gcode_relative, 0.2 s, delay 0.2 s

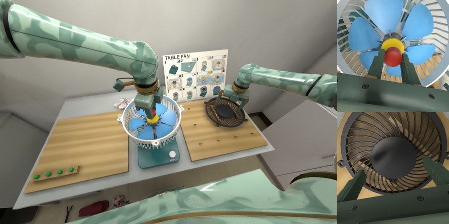R 479 -447 873, 0 0 -100, -62 -79 0, 110. L 414 -12 1015, 0 1 -100, 90 -44 0, 30. Base. Camera 140 -17 1366, 59 -13 -79, -22 -98 0

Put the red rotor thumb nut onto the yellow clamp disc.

T2 G91 G1 X0.3 Y-0.6 Z-2.1 A0.0 B0.0 C0.0 S0.2
